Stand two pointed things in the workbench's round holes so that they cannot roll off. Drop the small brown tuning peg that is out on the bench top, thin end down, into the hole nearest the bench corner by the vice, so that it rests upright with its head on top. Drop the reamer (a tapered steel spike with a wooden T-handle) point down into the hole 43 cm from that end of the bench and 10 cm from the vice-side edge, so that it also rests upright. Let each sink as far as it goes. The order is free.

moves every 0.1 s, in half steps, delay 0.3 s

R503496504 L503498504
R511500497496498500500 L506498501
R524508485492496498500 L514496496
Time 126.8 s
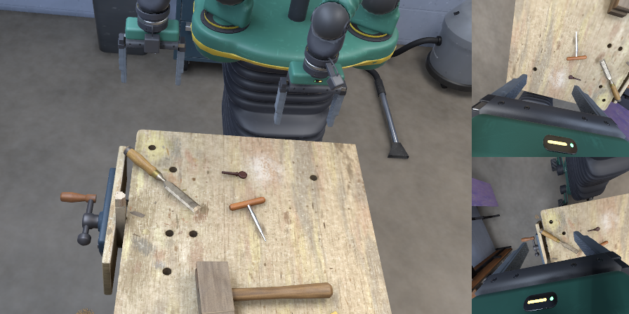C546 R482729529500600500600500507110e517629591 L569733509500600500400500493110e605638574

R547518471486494497500 L528496490
R574530456480492496500 L541498483
R587538447475490496500 L548498483
R591540444473490495500 L545498483
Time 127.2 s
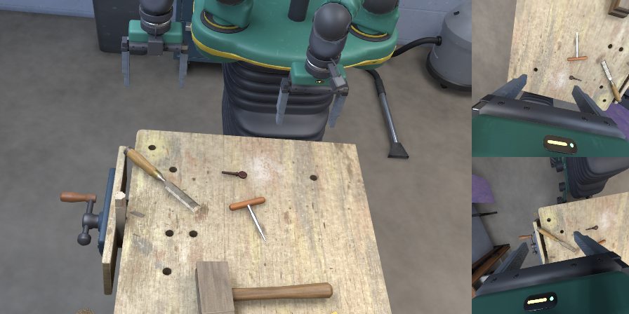C546 R485731526501600496600499508110e517628592 L571733508500600500400500494110e605638573

R591542444474488493500 L537496486
R589542444474488493500 L524498493
R588544443474490493500 L513498498
R588546445474490493500 L504498500
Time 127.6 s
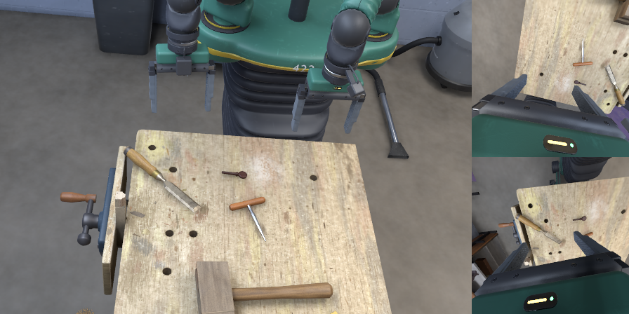C546 R502739515505598480599498516110e519628591 L580733504500600500400500494110e608638572

R587548447473490495500
R586552449473488495500
R582556449473488495500
R579560450474490493500
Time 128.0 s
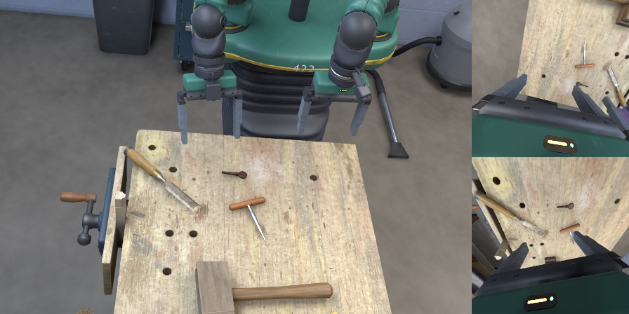C546 R520750503512593464597497524110e518630584 L582733503500600500400500493110e609638572

R570562454474490493500
R559564461472490492500
R541554474474490493500
R523538487480492494500
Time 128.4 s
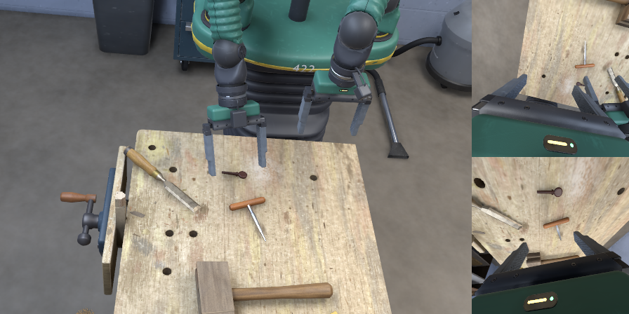C546 R537763493518585450595499532110e508638568 L582733503500600500400500493110e609638572

R511520497487494495500
hold
hold
hold
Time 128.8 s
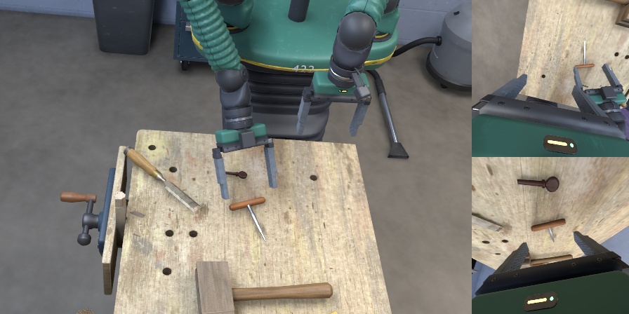C546 R544773487525576440593500538110e492655553 L582733503500600500400500494110e609638572

hold
hold
hold
R503496504 L503494504
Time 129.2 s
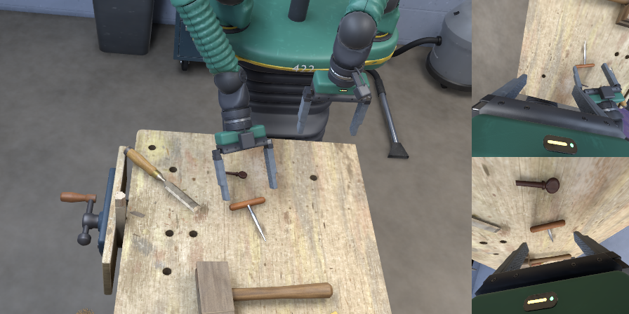C546 R544774488526574438592500538110e489658552 L582733503500600500400500493110e609638572

R503494504 L504494505
hold
hold
hold
R502510501
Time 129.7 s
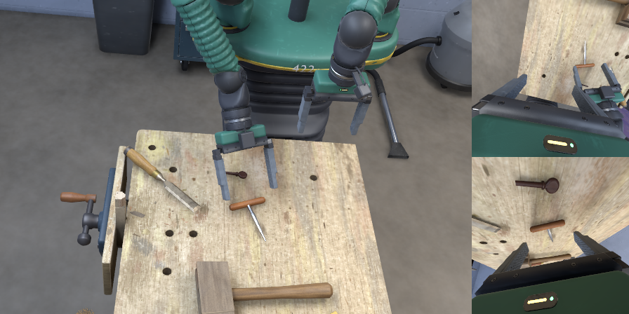C546 R544773488526574438592500538110e489658552 L582733504500600500400500494110e609638572

R503524499499502502500
R503532499
R503534499
R502530501
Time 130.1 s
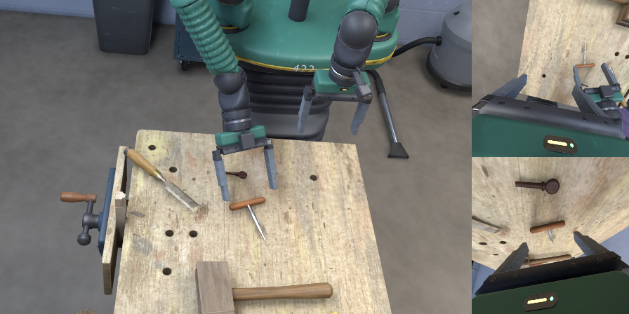C546 R544775488526574438592500538110e489659552 L582733504500600500400500493110e609638572

R501520503
R501510503
R501504503
hold
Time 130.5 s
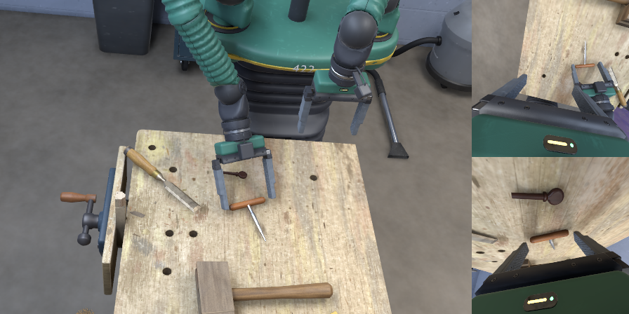C546 R544782487525574438593500538110e488666547 L582733503500600500400500494110e609638572

hold
R502496501500500500462
hold
hold
hold
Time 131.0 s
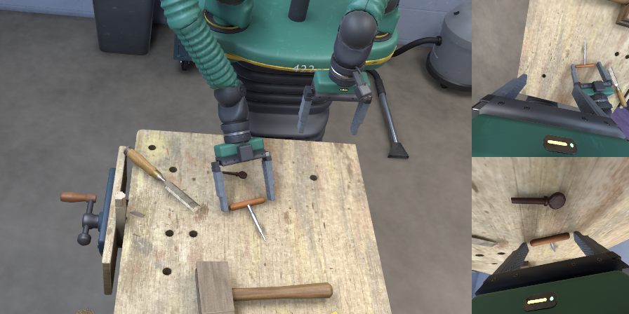C546 R544784487525574438593500538110e487668546 L582733503500600500400500494110e609638572

hold
hold
hold
hold
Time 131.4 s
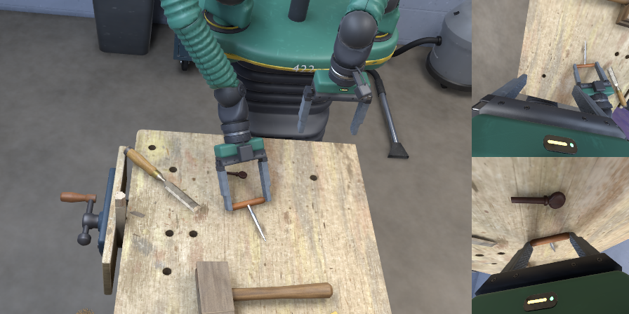C546 R544784487525574438593500538089e487668546 L582733503500600500400500493110e609638572

R501490503
R500480500500502500500
R497472496503506495500
R493468492507514488500
R488466489509520482500
R484470487511526479500
R484472483511528474500
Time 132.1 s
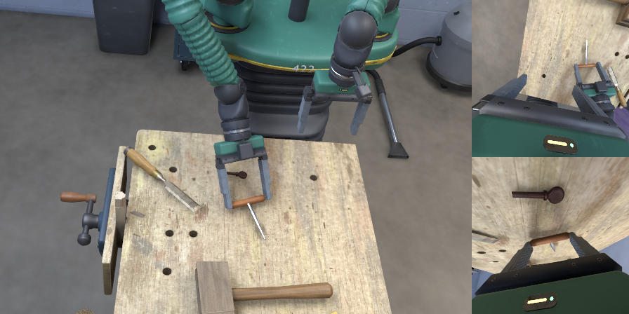C546 R544781487525575438593499536089e488665547 L582733503500600500400500494110e609638572

R483474482511530474500
R479476480513530475500
R481476481512530477500
R481478481512528477500
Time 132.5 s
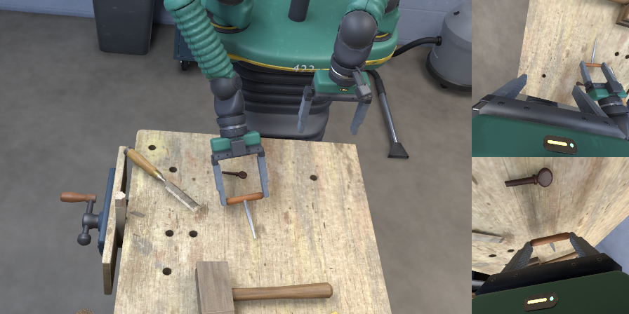C546 R541775483526576440597482518089e485661552 L582733504500600500400500494110e609638572

R481478481513528475500
R479478480513530475500
R479480480513530475500
R479482480512528477500
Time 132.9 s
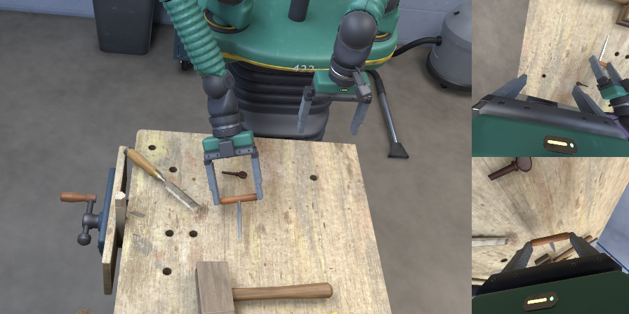C546 R536771479526577442593465495089e484658556 L582733503500600500400500494110e609638572

R479482480512528477500
R479482480512530477500
R479484480513530475500
R479484480513528475500
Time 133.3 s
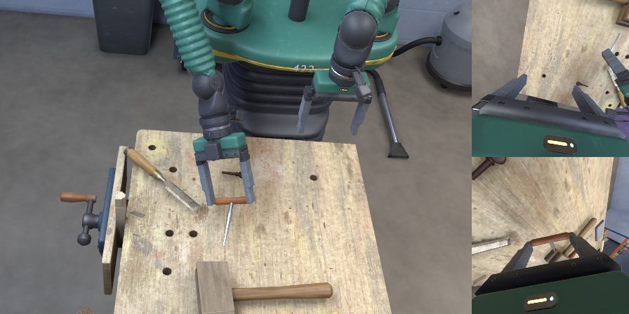C546 R532767474528578444582450472089e484656557 L582733504500600500400500494110e609638572

R479484480512528477500
R479484480512530477500
R479484480512530477500
R479484480512530477500
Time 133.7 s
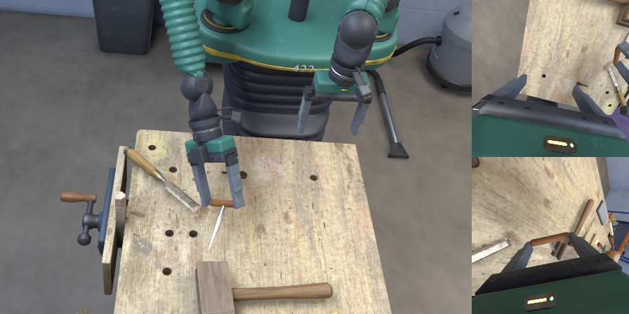C546 R527765469530578445564441451089e488654557 L582733504500600500400500494110e609638572

R479486480512530477500
R480486478513528475500
R479486480513528475500
R479488480512528477500
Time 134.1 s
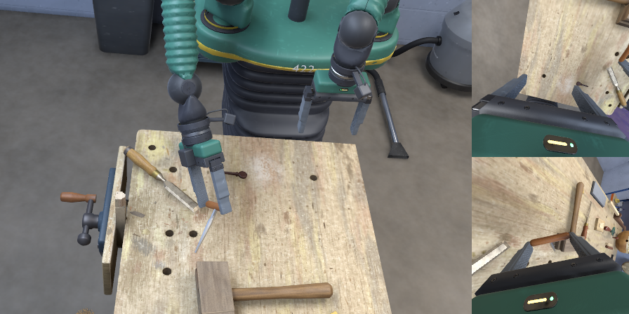C546 R522762465532578446541438433089e493652555 L582733503500600500400500494110e609638572

R479488480512530477500
R479488480512530477500
R479488480511530474500
R480488478511530474500
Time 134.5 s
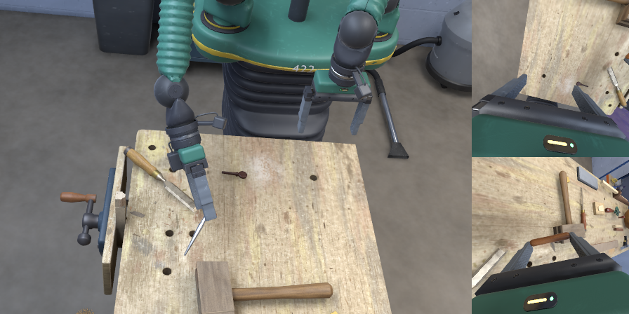C546 R517760460534578447514440421089e497653552 L582733503500600500400500494110e609638572

R480488478512530477500
R479488480512528477500
R479490480512528477500
R477490479513530475500
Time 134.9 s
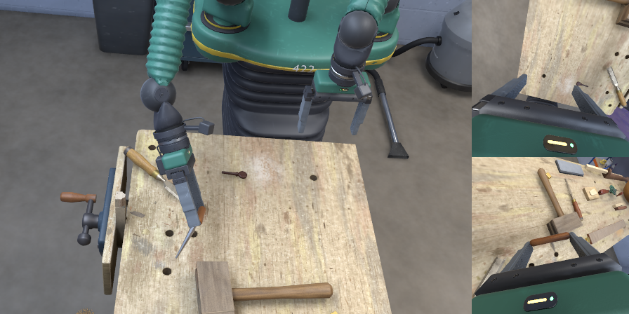C546 R513759455537576447486448416089e498655550 L582733503500600500400500493110e609638572

R480488478513530475500
R482490479511530476500
R480490478511530476500
R480492478512530477500
